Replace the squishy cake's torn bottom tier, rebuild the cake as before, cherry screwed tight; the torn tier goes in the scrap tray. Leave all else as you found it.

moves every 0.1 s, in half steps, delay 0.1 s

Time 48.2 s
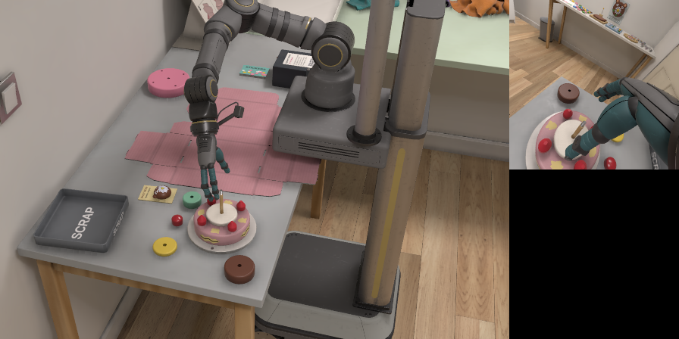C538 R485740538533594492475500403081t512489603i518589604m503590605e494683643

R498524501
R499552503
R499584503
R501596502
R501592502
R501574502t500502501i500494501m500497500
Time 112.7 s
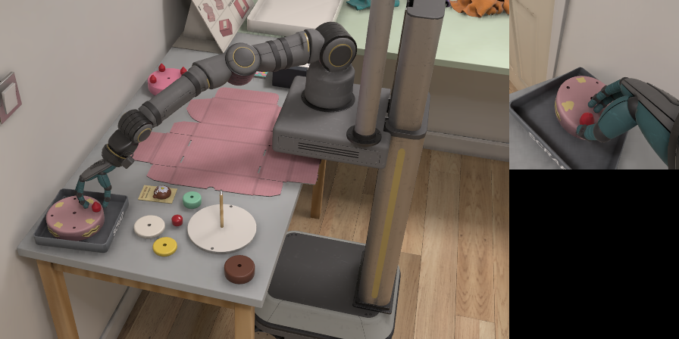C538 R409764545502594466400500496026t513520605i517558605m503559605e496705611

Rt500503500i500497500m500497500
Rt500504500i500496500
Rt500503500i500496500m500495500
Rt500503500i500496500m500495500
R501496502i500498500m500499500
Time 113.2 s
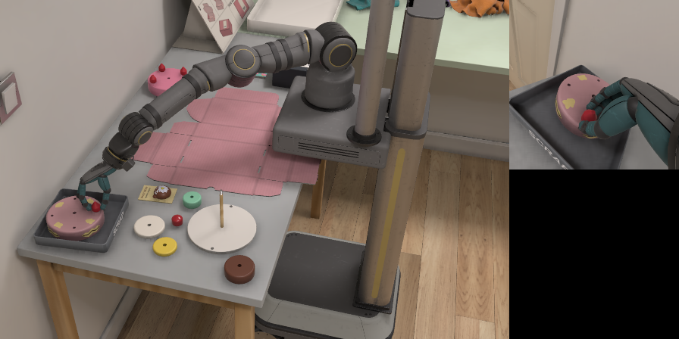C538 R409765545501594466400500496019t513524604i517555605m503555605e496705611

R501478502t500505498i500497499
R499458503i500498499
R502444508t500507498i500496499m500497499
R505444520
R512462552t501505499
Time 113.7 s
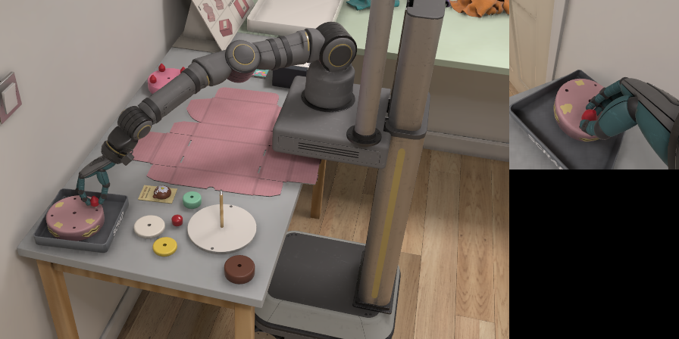C538 R409758545501594466400500497016t513526604i518554605m503555605e495699614

R519482589
R526498621e495416614
R531504632t500506499i500496499e506426613
R534504633t500507499i500495499
R534504633
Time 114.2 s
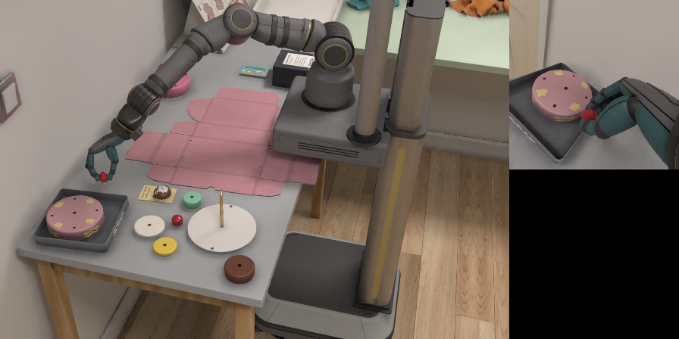C538 R414755567501594466400500497016t513525604i518553605m503554605e495681637

R532502634t501508498
R530502634m500497499
R531502632e537466584
R531502632e540476587
R531502632
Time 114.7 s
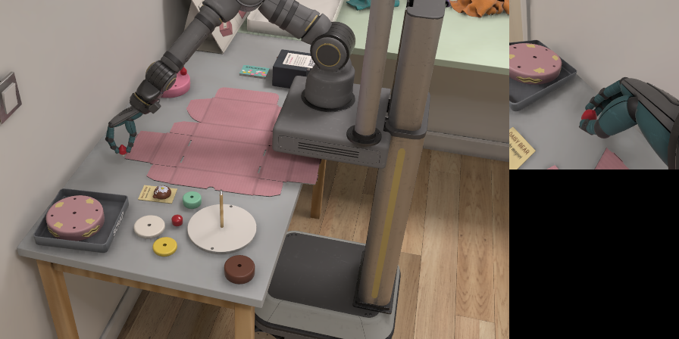C538 R421756596501594466400500497015t513526604i518553605m503554605e502671655

R531502632
R529502633
R529502633
R529502633e565542611
R531502632
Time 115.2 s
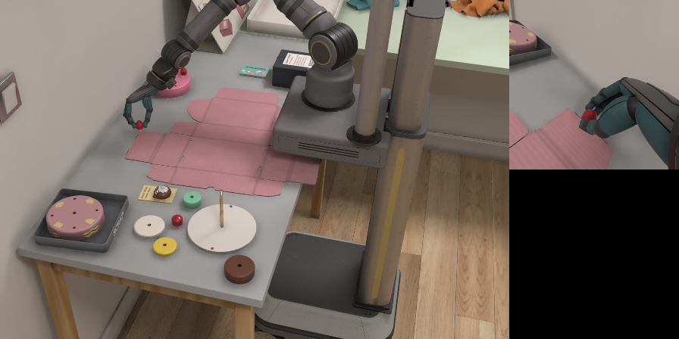C538 R427757626501594466400500497015t513526604i518553606m503554605e514673677

R530502634
R530502634
R529502633
R529502633e573566558
R529504633
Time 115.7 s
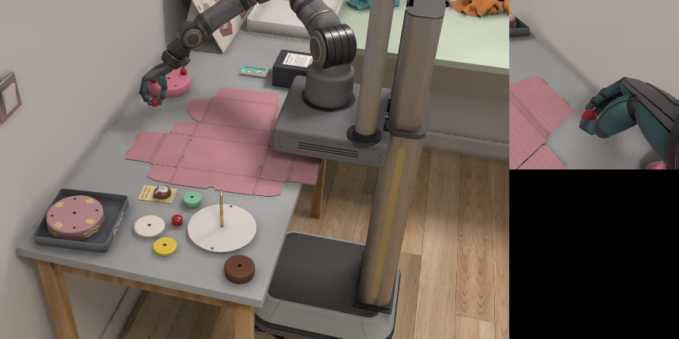C538 R434757656501594466400500497015t513526604i518553606m503554605e531685695

R529508633
R530514630
R527518625
R525520606i499494498e528552513
R518516582e517540507
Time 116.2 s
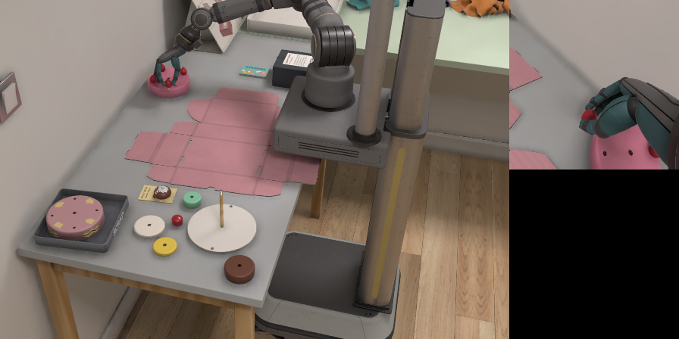C538 R441759685501594466400500496015t513526604i518553606m503554605e542698701

R509510547
R503504521
hold
hold
hold
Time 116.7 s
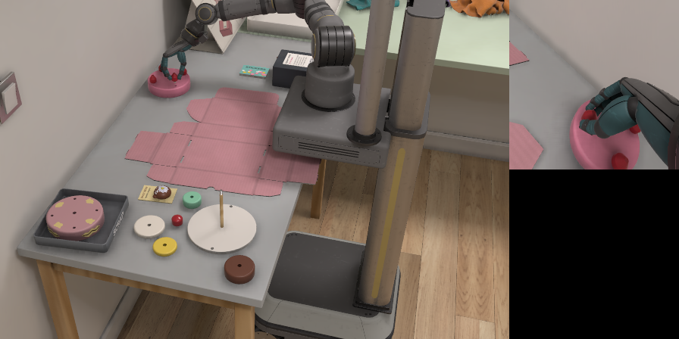C538 R443761693501594466400500496015t513525604i517553605m503554605e544701701

hold
hold
R497500499
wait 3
R502504499
R504508500
R504512500
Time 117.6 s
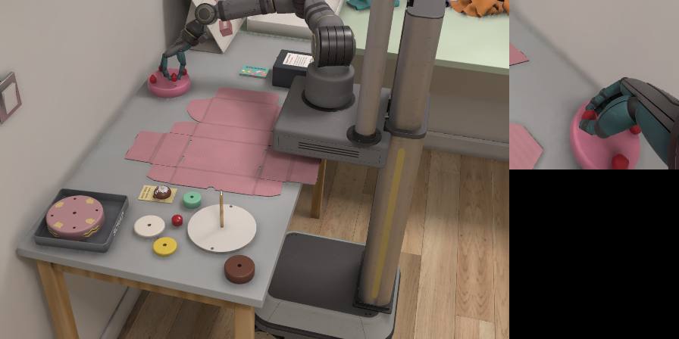C538 R442762693501594466400500496015t513525604i517553605m503554605e543701701

R503512501
R500512500
R500510500
hold
R500504500
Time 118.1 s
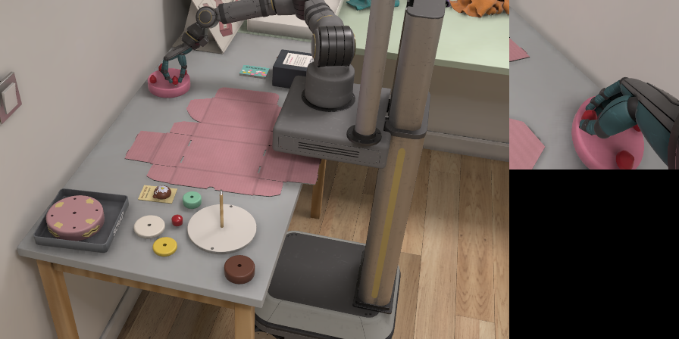C538 R443764693501594466400500496015t513525604i517553605m503554605e543702701

hold
hold
hold
R500502500
R500506500
R500508500
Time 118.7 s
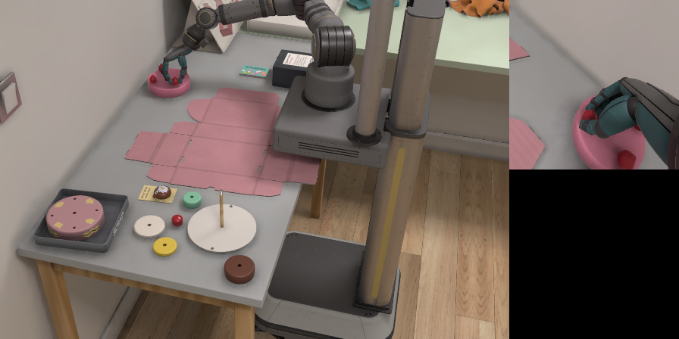C538 R443765693501594466400500496015t513525604i517553605m503554605e543703701

Rt500505499i500496499
Rt500502500i500499500m500499500
Rt500499500i500501500m500501500
Rt500499500i500501500m500502500
Rt500498500i500502500m500502500
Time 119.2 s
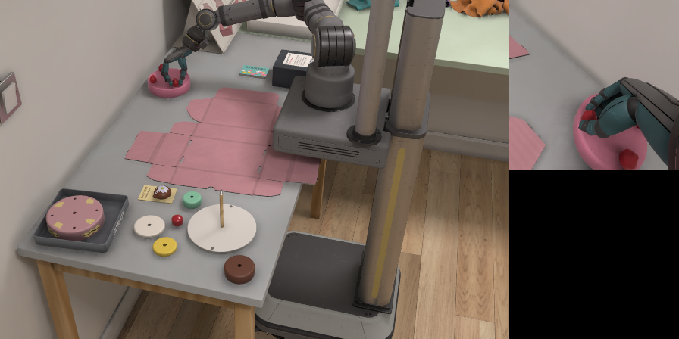C538 R443766693501594466400500496018t513524605i518554606m503555605e543703701

Rt500498500i500503500m500503500
R500494500i500502500m500502500
R500474500t500493500i500508500m500507500
R499454498501504502500t500489500i500511500m500510500
R499450498509516505500
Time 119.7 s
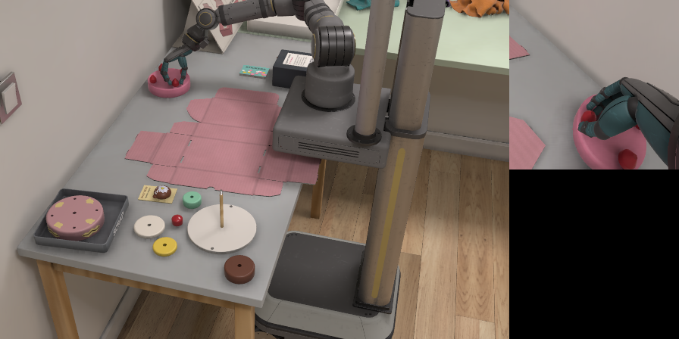C538 R443764693501594466400500497027t513520605i518559606m503560605e544701701

R501460497515528508500
R503470496520536513500
R505476496520536513500e499380467
R502482495517530512500e483384455
R502488495512522507500e466400448
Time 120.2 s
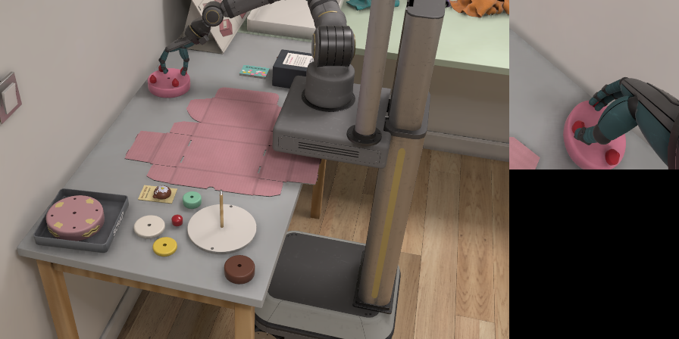C538 R443756693488597479402492518043t513512605i518567606m503567605e545678696

R500494496509516505500e449404432
R504506489504512500500
R504500494505514502500e403400369
R502486499508520507500
R496470506515528513500
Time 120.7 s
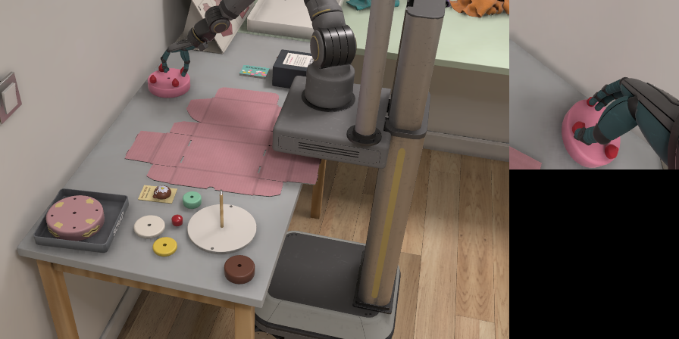C538 R444756691484598486405488529043t513512605i518567606m503567605e529657674

R497478504520532513500
R501492502521536512500
R502500499522538514500
R502508499524540513500
R503514496523540511500
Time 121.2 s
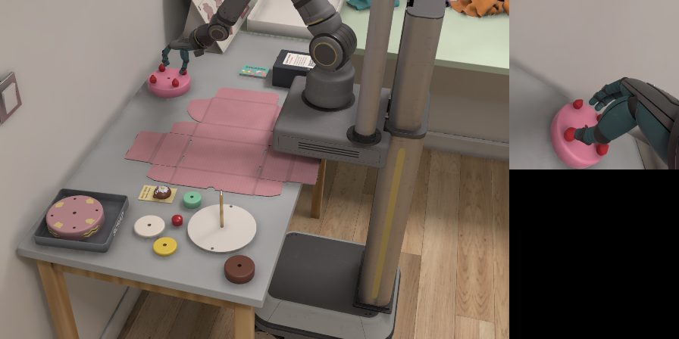C538 R443752692471596506418472549043t513512605i518567606m503567605e517653650

R503520496523540511500
R503524496523540511500
R503528496523540511500
R502528495521540512500
R501530493521538512500
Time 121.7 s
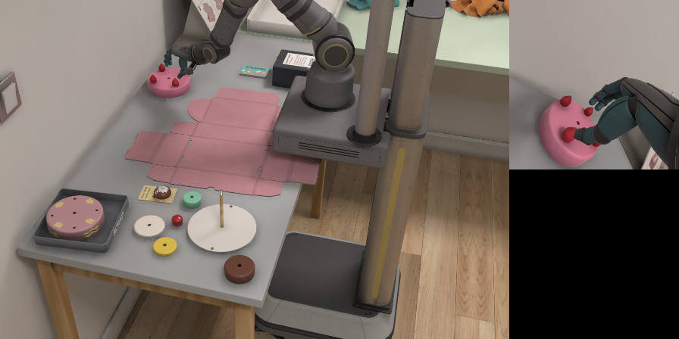C538 R443756692468589531439455565043t513512605i518567606m503567605e507660634

R500528496519536511500
R500524496515530508500
R501516497512522505500
R502508499506512504500
hold
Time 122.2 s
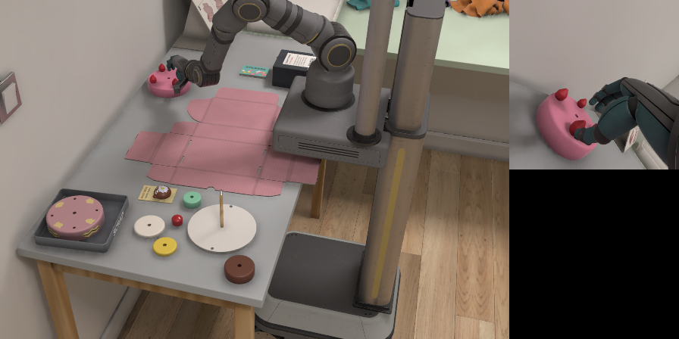C538 R443760691471582550458443571043t513512605i518567606m503567605e501669627

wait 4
R501500502
hold
hold
R500516504
R500532504
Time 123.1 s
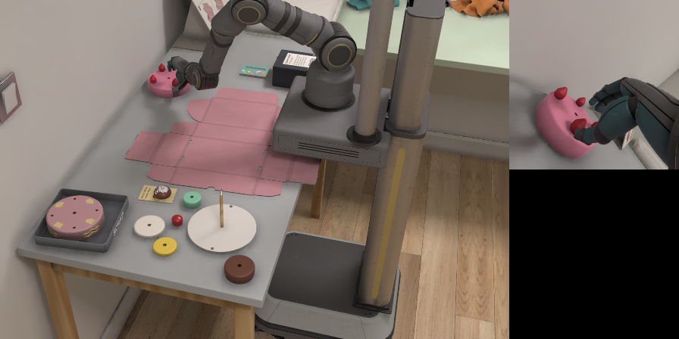C538 R443761691471582550460442571043t513512605i518567605m503567605e501670627

R499544503
R500542500t500504500i500497500m501497500
R500532500t500509500i500491500m501491500
R501522502t500513500i500488500m500488500
R501510502t500512500i500488500m500488500
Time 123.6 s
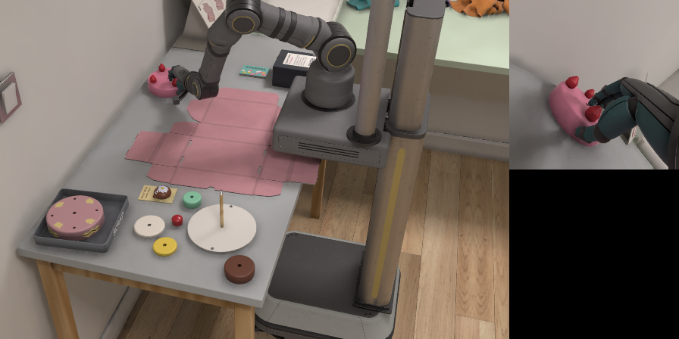C538 R443769692471582550460442571029t513518605i518560606m504560605e497677627

Rt500502499i500498499m500500499e498506492
Rt500501499i500499499
hold
Rt500505499i500496499m500497499
Rt500504500m500496500
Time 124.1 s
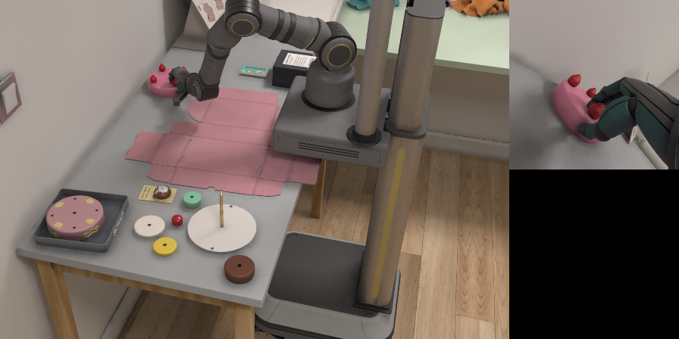C538 R443770692471582550460442571026t512520604i518558605m504560605e497677626

R500492500503500501500
R502482499504500503500
R502470499504500503500t501504499
R500462500t501505499
R501468502
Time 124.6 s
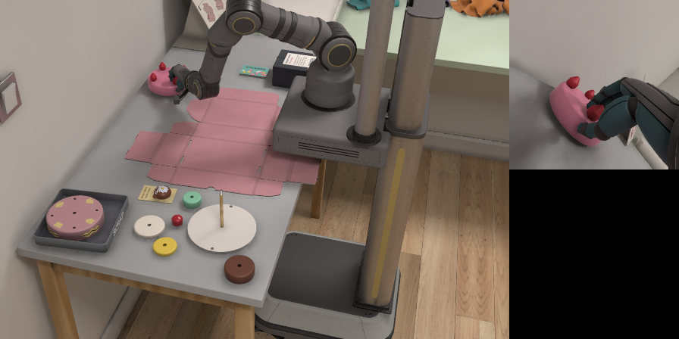C538 R443765691470580551460441570025t513520605i518557605m503558605e498675626

hold
hold
Rt500505499
hold
hold
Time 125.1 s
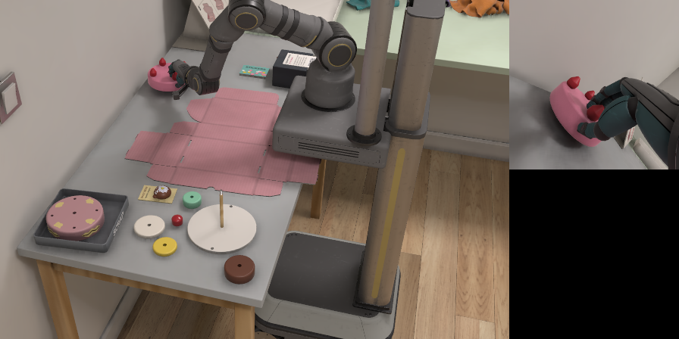C538 R443763691470580552460441570025t513520605i518557605m503558605e499673626

hold
hold
hold
hold
hold
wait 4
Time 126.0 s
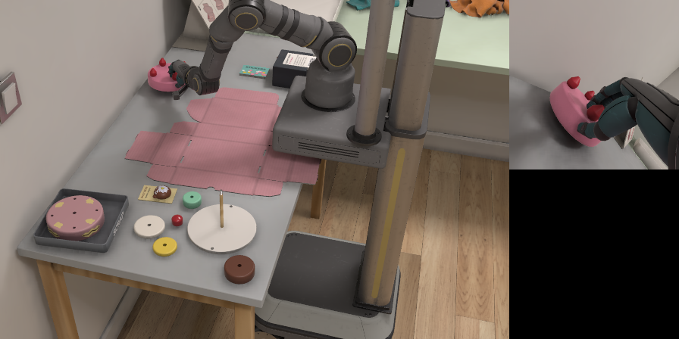C538 R443763691470580552460441570024t513520605i518557605m503558605e499673626

hold
hold
hold
hold
hold
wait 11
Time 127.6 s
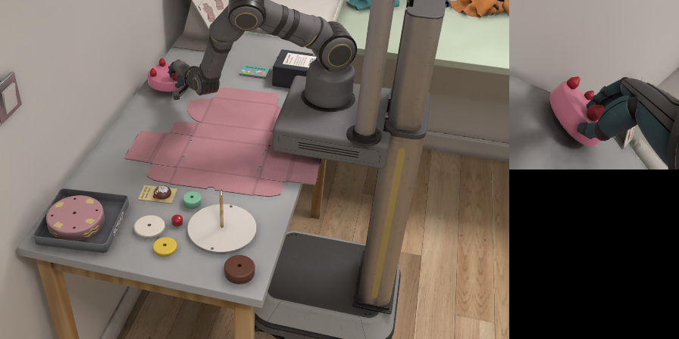C538 R443763691470580552460441570025t513520605i518557605m503558605e499673626

hold
hold
Rm500497499
hold
Rt499505499
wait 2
Rt500505499
hold
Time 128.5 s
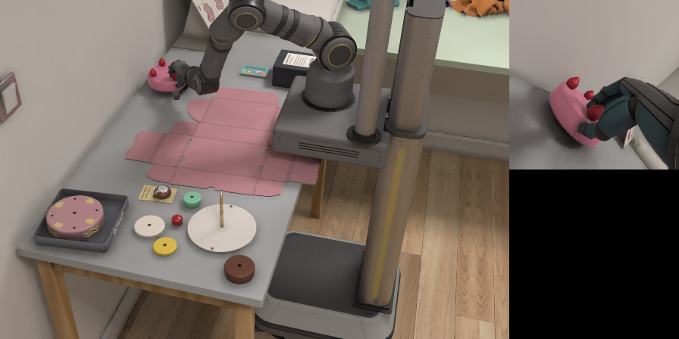C538 R443763691470580552460441570024t512520605i518557605m503558605e499673626

hold
hold
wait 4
Rt501505499
hold
hold
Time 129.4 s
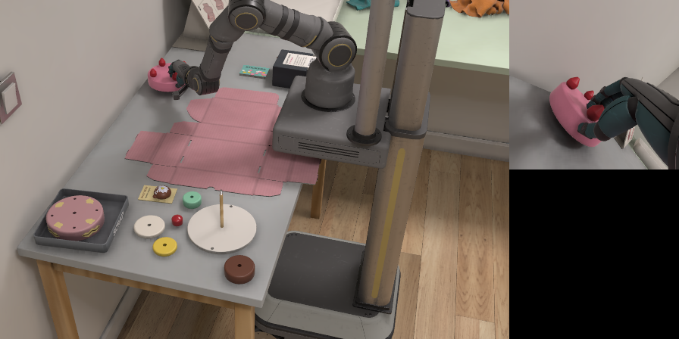C538 R443763691470580552460441570025t513520605i518557605m503558605e499673626

hold
Rt500505499
hold
Rm500498499
hold
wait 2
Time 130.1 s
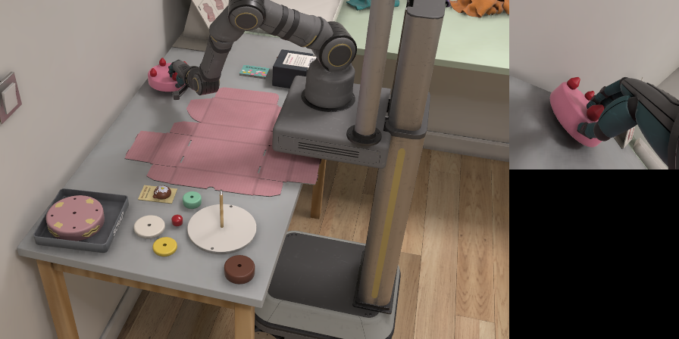C538 R443763691470580552460441570025t513520604i518557605m503558605e499673626

R498484483502494499500
R498468463502488499500
R498448436501480502500
R497436421501474502500
R497430412500470500500
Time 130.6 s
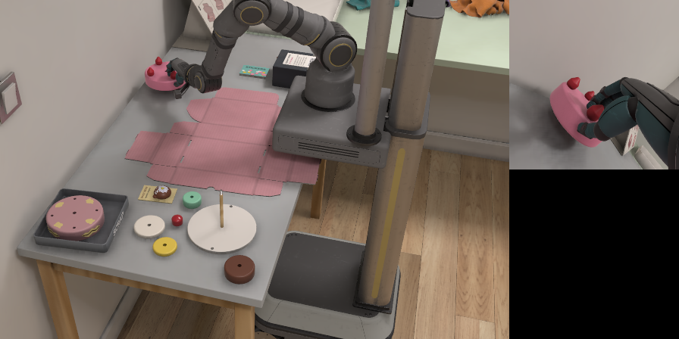C538 R443756682465580549453440565025t513520604i518557605m503558605e505665623

R495428411500470500500
R495428411500470500500
R495428411500470500500
R496428411500470500500
R496428411500470500500
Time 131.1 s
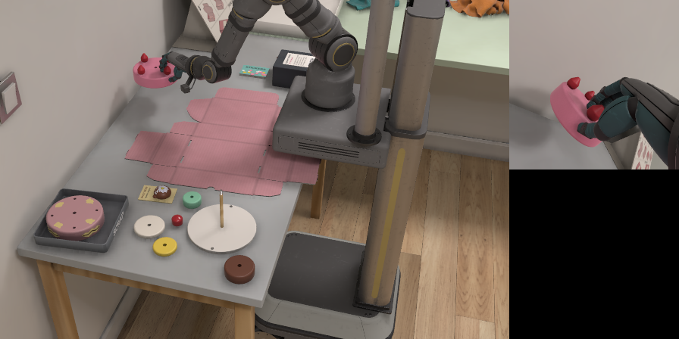C538 R441740661455580539439440552025t513520604i518557605m503558605e520651622

R495428411501470502500t499505499
R495428411501470502500
R500434409501470502500
R505442404500470500500t500505499
R518462400500470500500
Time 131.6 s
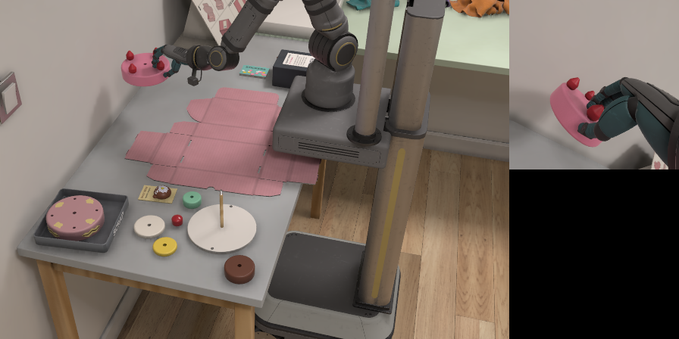C538 R441725640446580528429439536024t512520604i518557605m503558605e535643626

R530478397500470500500
R540492394500468500500
R542498395500468500500
R542500395500470500500
R540500396500470500500t501505499
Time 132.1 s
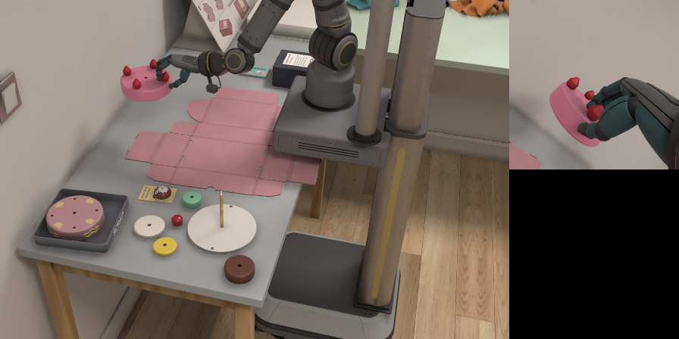C538 R449722615441580515423439518025t512520604i518557605m503558605e542640627

R540498394500470500500
R542500395500470500500i499498500
R546502398500470500500
R551506399500470500500t500505499
R559510407500468500500m501498500
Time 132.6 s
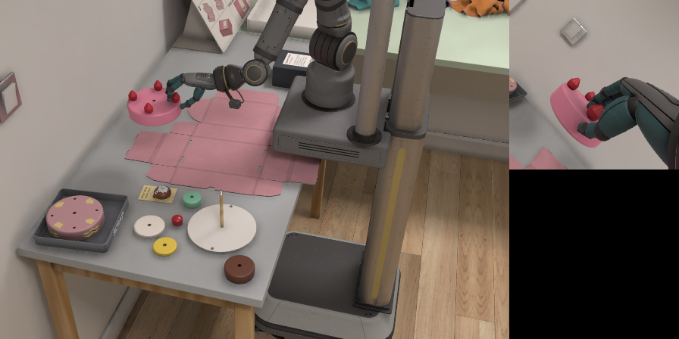C538 R458722591439579502421439500025t513520604i517557605m503558605e545640626

R569516413500468500500
R574520419500470500500
R577522420500470500500
R576522418500470500500
R577520420500470500500
